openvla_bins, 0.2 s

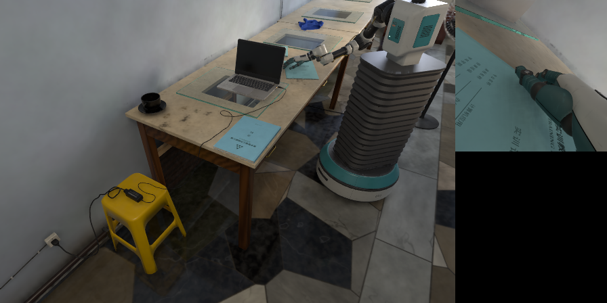R 460 -570 1926, -37 69 63, -93 -33 -18, 18, tips 69 87 87, 30 116 117, 5 125 125, -19 117 119, -43 99 102. Base. Camera 1579, -2 -76 -65

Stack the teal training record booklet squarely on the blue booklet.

117 128 128 127 125 124 44 128 128 128 128 128 128 128 128 128 128 128 128 128 128 128 124 138 124
